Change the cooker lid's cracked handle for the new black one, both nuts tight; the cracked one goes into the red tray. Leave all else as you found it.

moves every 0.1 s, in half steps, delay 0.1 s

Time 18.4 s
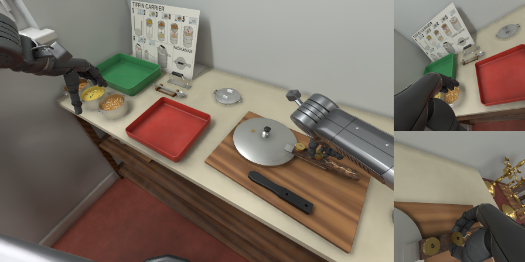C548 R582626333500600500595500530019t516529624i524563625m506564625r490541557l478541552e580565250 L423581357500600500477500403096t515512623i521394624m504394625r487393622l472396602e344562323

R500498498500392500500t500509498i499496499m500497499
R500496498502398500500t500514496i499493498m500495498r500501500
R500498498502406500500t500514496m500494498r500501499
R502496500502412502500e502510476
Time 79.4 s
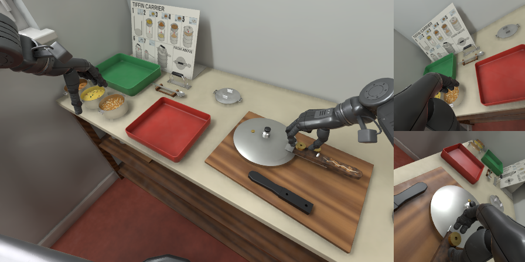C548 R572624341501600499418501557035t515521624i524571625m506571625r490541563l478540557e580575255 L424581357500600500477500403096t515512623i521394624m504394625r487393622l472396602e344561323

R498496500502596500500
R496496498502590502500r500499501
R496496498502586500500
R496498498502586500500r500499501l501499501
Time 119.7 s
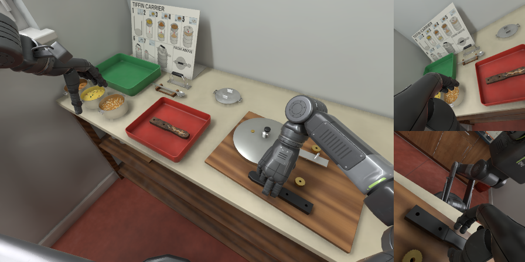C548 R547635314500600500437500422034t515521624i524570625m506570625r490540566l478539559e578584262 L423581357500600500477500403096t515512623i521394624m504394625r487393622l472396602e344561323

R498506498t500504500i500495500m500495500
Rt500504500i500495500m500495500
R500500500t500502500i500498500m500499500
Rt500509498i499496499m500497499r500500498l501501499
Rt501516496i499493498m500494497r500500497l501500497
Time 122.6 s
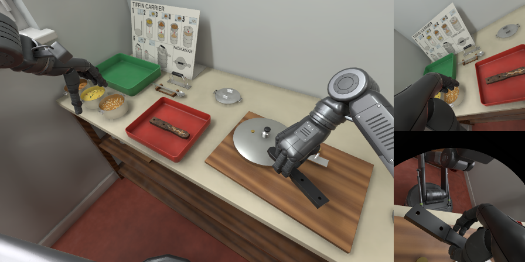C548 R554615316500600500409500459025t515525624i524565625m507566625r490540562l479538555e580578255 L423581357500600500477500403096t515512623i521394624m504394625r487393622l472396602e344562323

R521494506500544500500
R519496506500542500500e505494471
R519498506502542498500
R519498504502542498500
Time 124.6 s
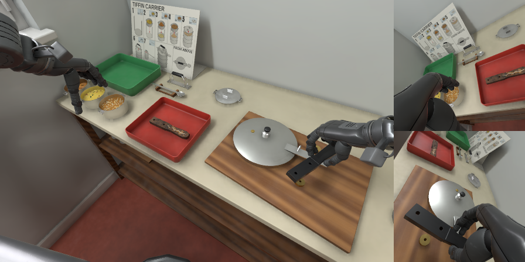C548 R575615324500600500452500588025t515525624i524565625m507566625r490540562l479538555e583578228 L424581357500600500477500403096t515512623i521394624m504394625r487393622l472396602e344561323

R517496504502540500500
R517498506502542498500
R519498506500542498500
R519496506500542500500
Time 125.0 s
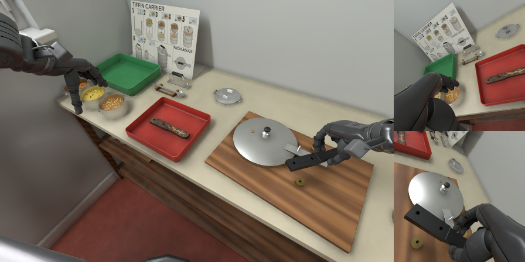C548 R579615325500600500480500598025t515525624i524565625m507566625r490540562l479538555e583578225 L424581357500600500477500403096t515512623i521394624m504394625r487393622l472396602e344561323

R519496506500540500500
R519496506500542500500
R517496506500542500500
R517496506500542498500
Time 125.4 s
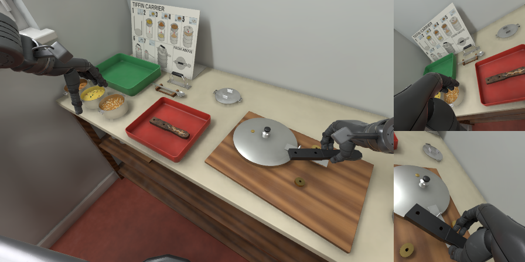C548 R584615327500600500509500600025t515525624i524565625m507566625r490540562l479538555e583578225 L424581357500600500477500403096t515512623i521394624m504394625r487393622l472396602e344561323

R519498506500544498500
R521502506500548500500
R521514506502546500500
R519524506502540500500
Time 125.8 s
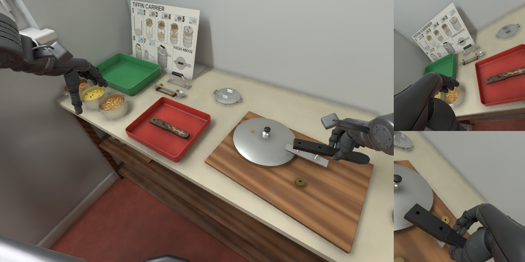C548 R588616328500600500540500592025t515525624i524565625m507566625r490540562l479538555e583579228 L424581357500600500477500403096t515512623i521394624m504394625r487393622l472396602e344561323

R510524503500526498500
R502514500
R498504498500502500500
hold
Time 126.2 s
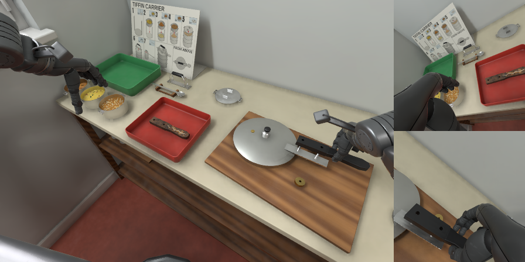C548 R591621329500600500557500582025t515525624i524565625m507566625r490540562l479538555e583579230 L424581357500600500477500403096t515512623i521394624m504394625r487393622l472396602e344561323

R498498498500500500500
hold
hold
R498498498
R498502496
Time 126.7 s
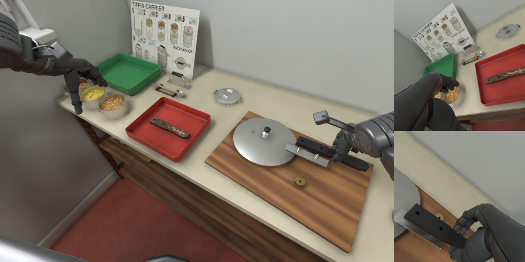C548 R591621329500600500557500582025t515525624i524565625m507566625r490540562l479538555e583579230 L424581357500600500477500403096t515512623i521394624m504394625r487393622l472396602e344561323

R498504496
R498504496
R498504498
R498504498
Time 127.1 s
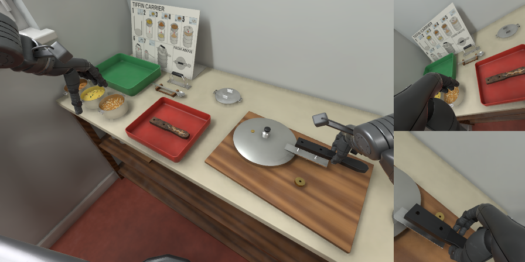C548 R591622329500600500557500582025t515525624i524565625m507566625r490540562l479538555e583580230 L424581357500600500477500403096t515512623i521394624m504394625r487393622l472396602e344561323

R498502498
R498502498
R498502498
R498502498
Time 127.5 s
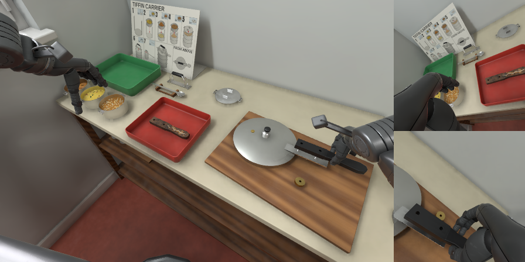C548 R591624329500600500557500582025t515525624i524565625m507566625r490540562l479538555e583580229 L424581357500600500477500403096t515512623i521394624m504394625r487393622l472396602e344561323

hold
hold
hold
R498502500
R498510500
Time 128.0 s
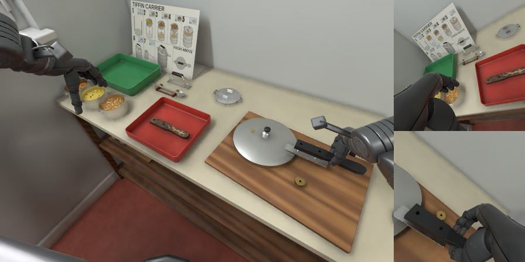C548 R591624329500600500557500582025t515525624i524565625m507566625r490540562l479538555e583580229 L424581357500600500477500403096t515512623i521394624m504394625r487393622l472396602e344561323

R498520498
R498522498
R498516498
R498510498
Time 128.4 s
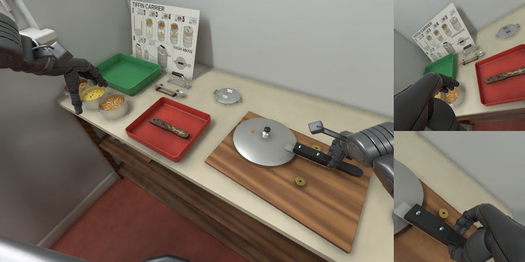C548 R591629329500600500557500582025t515525624i524565625m507566625r490540562l479538555e583580229 L424581357500600500477500403096t515512623i521394624m504394625r487393622l472396602e344561323

hold
hold
hold
R500498500t501509498i499495499m500496499
Rt501500500i500499500m500499500
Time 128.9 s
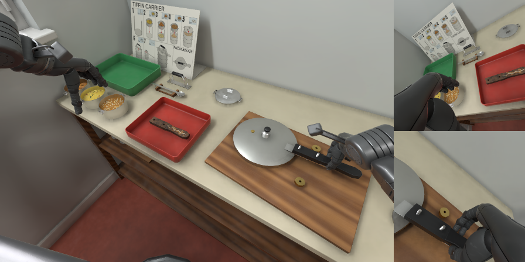C548 R591630329500600500557500582025t515525624i524565625m507566625r490540562l479538555e583581229 L424581357500600500477500403096t515512623i521394624m504394625r487393622l472396602e344561323

R498498498t500499500i500501500m500501500
R498494498t500499500i500502500m500502500
R498482498t500499500i500503500m500503500
R496468496500496500500t500498500i500503500m500503500
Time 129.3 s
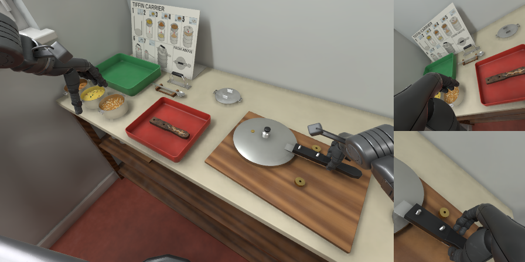C548 R591630329500600500557500582029t515523624i524567626m507567626r490540562l479538555e583581229 L423581357500600500477500403096t515512623i521394624m504394625r487393622l472396602e344561323

R483454492500474500500t500492500i500509500m500509500r500500502l500500501
R470450485500448500500t500490500i500511500m500511500l500500503
R458464478500424500500t500493500m499509500r500500502
R447484473500406500500r500500502l500501503
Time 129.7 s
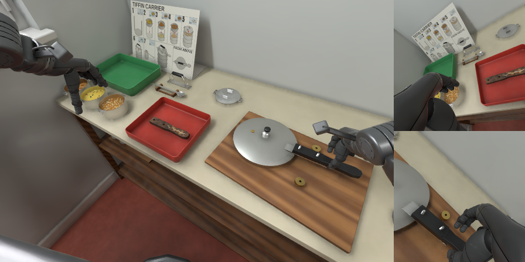C548 R588623328500600500542500591044t515517624i524575626m507576626r490540563l479538556e583579226 L424581357500600500477500403096t515512623i521394624m504394625r487393622l472396602e344561323

R443498472500396500500r500500502l500501502
R443500472500394500500i500501500
R441500472500394502500r500500501l500500501
R441504474500396502500
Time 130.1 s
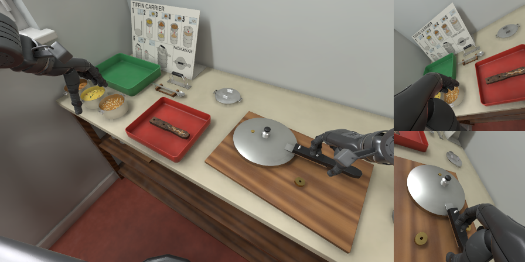C548 R578621322501600499475501597051t515513624i524580626m506580626r490540565l479539559e582579223 L424581357500600500477500403096t515512623i521394624m504394625r487393622l472396602e344561323

R447520475500406502500
R456540478498424502500
R475544486498454500500
R489538493
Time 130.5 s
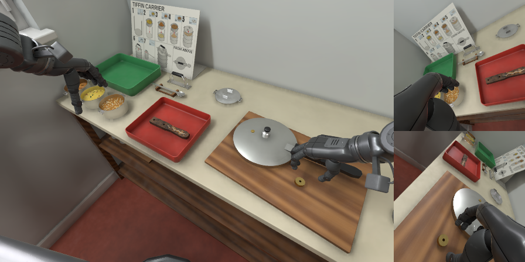C548 R568625318500600500422500562052t515513624i524580626m506580626r490540566l479539559e583581228 L423581357500600500477500403096t515512623i521394624m504394625r487393622l472396602e344561323

R498520498500496500500
R498506498
hold
hold
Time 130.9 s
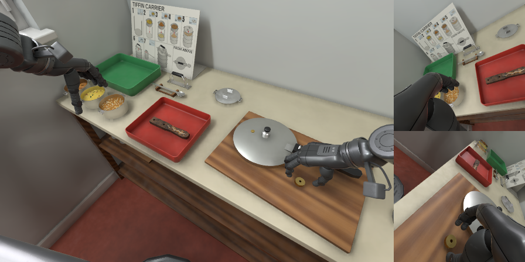C548 R567630317500600500417500555052t515513624i524580626m506580626r490540566l479539559e583582230 L424581357500600500477500403096t515512623i521394624m504394625r487393622l472396602e344561323

R498506498t500506500i500494500m500494500
R498516498t500511500i500489500m500488500
R498526498t500512500i500488500m500488500
R498526498t500511500i500489500e500498502
R498520498t500503500i500494500m500494500e500498500
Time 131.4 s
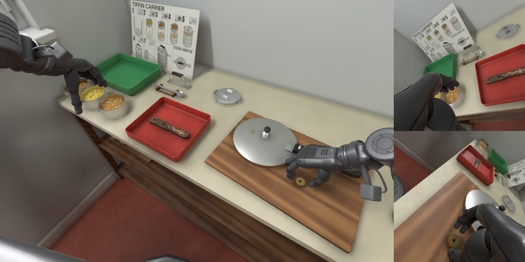C548 R566634317500600500417500555033t515522624i524571626m506570626r490540566l479539559e583582230 L423581357500600500477500403096t515512623i521394624m504394625r487393622l472396602e344561323

R500510498t500503500i500496500e500498500
R498506498t500501499m500498499
Rt500508498i499495499m500496498r500501499l500501499
R498498498t501515496i499492498m500493497r500500497l501500497
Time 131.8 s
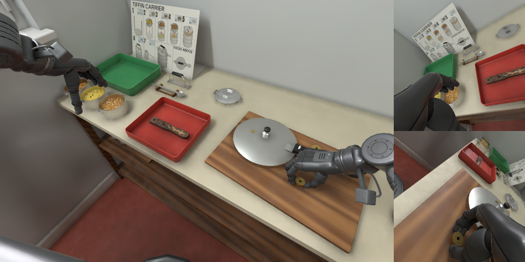C548 R567637317500600500417500555022t515527624i524564626m506565626r490540566l479539559e583582230 L424581357500600500477500403096t515512623i521394624m504394625r487393622l472396602e344561322

Rt502519494i499490496m500491496
Rt501515496i499492497m500492497r500500497l501501497
Rt500511497i499494498m500493498r500500497l501501497
Rt500510498i499495499m500494498
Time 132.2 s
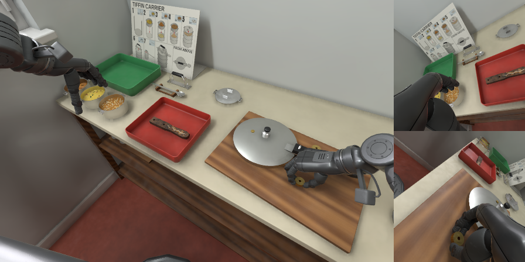C548 R567637317500600500417500555018t516530624i524561625m506564625r490540563l479539556e583582230 L424581357500600500477500403096t515512623i521394624m504394625r487393622l472396602e344561322

R498494498t500509498i499496499r500500497l500500498
R498486498t501508498m500495498l500500498
R498472498t501507498i499497499m500496499r500501497l500500498
R498446498t500505499i499498500m500497500l500501498
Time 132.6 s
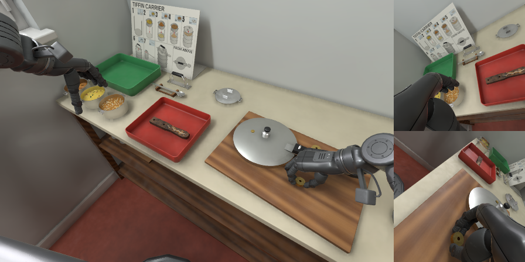C548 R567637317500600500417500555019t515529624i524562625m507564625r490540559l479540553e583582230 L424581357500600500477500403096t515512623i521394624m504394625r487393622l472396602e344561322

R498424502l500501499
R501412514t500504499m499497499r499502500l500501500
R505414532t500503499i500498499m499498498r499501501l500500501
R510438559m500498499r500500502l500500502e499492568
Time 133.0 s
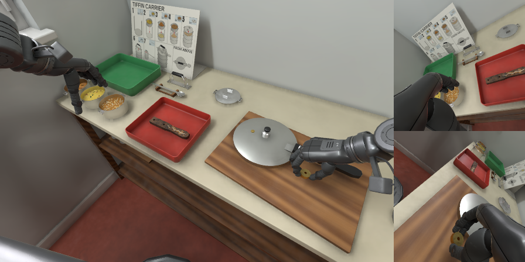C548 R567624318500600500417500555020t515528624i523562626m506564626r490541557l479541552e583580231 L424581357500600500477500403096t515512623i521394624m504394625r487393622l472396602e344561322

R516464581i500499499
R519486589t500506499i500498499
R516494581t501509498i499496499m500495498r500501500
R510496559t501512498i499495499m500494498r500501498l500500499
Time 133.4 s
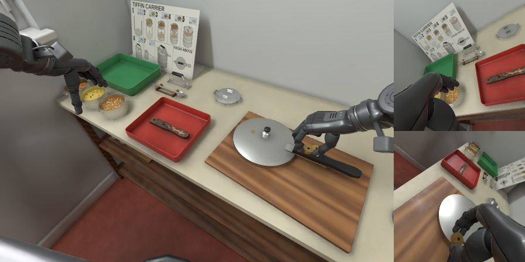C548 R570615332500600500417500555020t515528624i524562625m506564625r490541559l478541554e582580247 L424581357500600500478500403096t515512623i521394624m504394625r487393622l472396602e344561323

R506496538t501511497l500501498
Rt501508498i499496499m500495498r500501497
R500498504t500504499i500498500m499497499
Rt500502499m499498499r499500500l501499500
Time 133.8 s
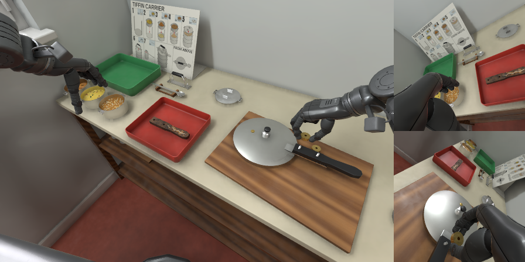C548 R572615341500600500417500555019t516529624i524562625m507564625r490542557l478542552e580580257 L423581357500600500477500403096t515512623i521394624m504394625r487393622l472396602e344561323

Rr500499502l501499502
Ri500499499m500498499r500499503
R498502498l500499502
R498508496t500504499
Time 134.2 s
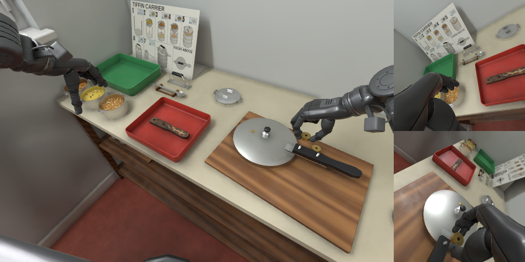C548 R572615342500600500417500555020t515528624i524562626m506564625r490542558l479541553e580580257 L423581357500600500477500403096t515512623i521394624m504394625r487393622l472396602e344561323

R498520496t500508499i499497500m500496499
R495530494t500510498i499495499m500495498r500501498l500501499
R496532496t500510498m500494498l501501498
R498522496t500509498r500501497
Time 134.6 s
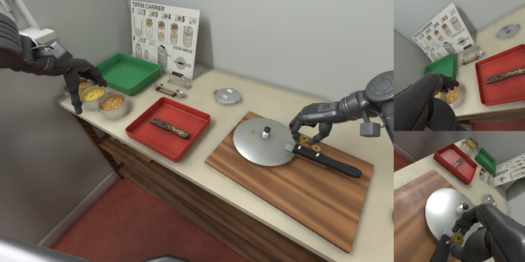C548 R572620341500600500417500555019t515529624i524562626m506564625r490542559l478540554e580581256 L423581357500600500477500403096t515512623i521394624m504394625r487393622l472396602e344561323

R498514498t500506499i499497499m500496499l500501498
R498510498t500505499i500498499m500497499r499500500
R498508498t500504499r500499501l500500501
R498504498i500499500m500498499r500499503l501499502
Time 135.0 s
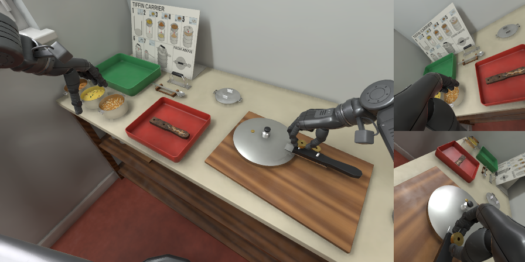C548 R572624341500600500417500555019t515529624i524562625m506564625r490543557l478542551e580583255 L423581357500600500477500403096t515512623i521394624m504394625r487393622l472396602e344561323

Rt500504499l501499503
R498498498t500503499r500499503
Rm500498500l500499502
Rt500502500r500499502l500499502
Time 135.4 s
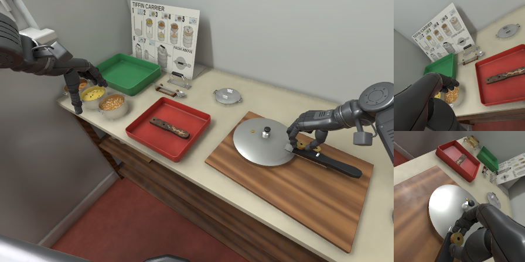C548 R572625341500600500417500555020t515528624i524562626m506564625r490541560l479541554e580583255 L424581357500600500477500403096t515512623i521394624m504394625r487393622l472396602e344561323

Rt500504500
Rt500506499i499498499m500496498
R498500500t501511497i499496499m500494498r500501499l500501499
R498502500500502500500t501515495i499493498m500492497r500501498l501501498
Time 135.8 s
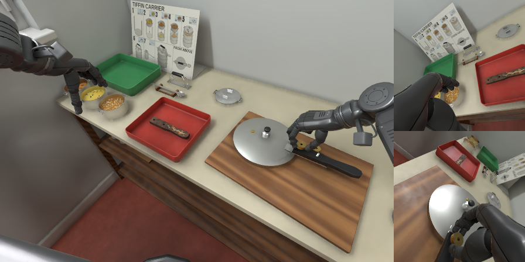C548 R572625341500600500417500555020t515528625i524562625m506564626r490540562l479540556e580583255 L423581357500600500477500403096t515512623i521394624m504394625r487393622l472396602e344561323

R498502498500506500500r500500497
R498500498500518500500t501515496i499493498m500492497r500500497l500501498e504494483
R498500498500550500500l500500498
R500500498500582500500r500501498l500500498
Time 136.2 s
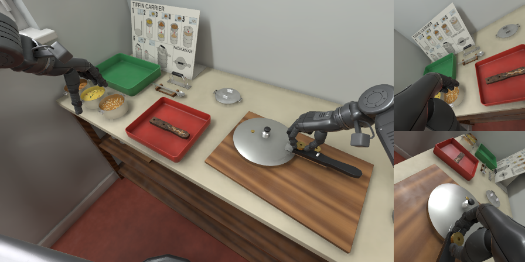C548 R572626341500600500420500560017t515529624i524561625m506564625r490541559l479541554e580583254 L424581357500600500477500403096t515512623i521394624m504394625r487393622l472396602e344561323

R500500498500596500500
R500498498502594500500t501517495i499493498m500490496r499501498l500501499
R500498498502590500500t501519494i498491497m499489496l500501499
R500500498500590500500t502521493i498490497m499488495r499501499
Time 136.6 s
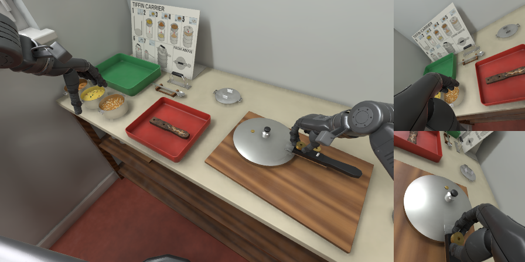C548 R572626341500600500467500595017t515530624i524561625m506564625r490542557l478541552e583581242 L423581357500600500478500403096t515512623i521394624m504394625r487393622l472396602e344561322

R500500496500590500500e500490500
R500500496500594500500t502520493
R500498498500598500500
R500500498500602500500
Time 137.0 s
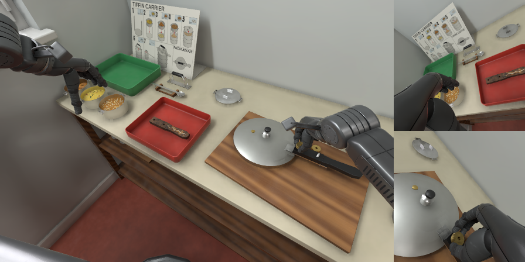C548 R572626341500600500529500596017t515531624i524561625m506564625r490543556l478542551e583580240 L423581357500600500478500403096t515512623i521394624m504394625r487393622l472396602e344561322

R500500500500606500500
R500500498500608500500e481498586
R498500498498608500500
R498498498498608500500
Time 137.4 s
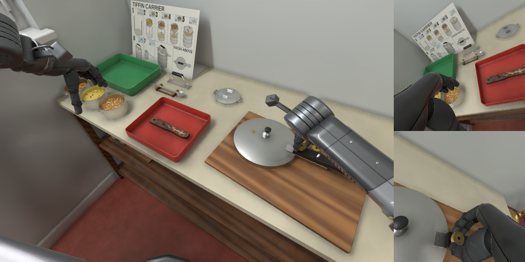C548 R572626341500600501586500552016t516531624i524561626m506564625r490543556l478542551e580580254 L423581357500600500477500403096t515512623i521394624m504394625r487393622l472396602e344561323

R498500498498608500500e463494592
R498500498498606500500e458470587
R496500498498608500500e454452581
R496500498498608500500e449442573
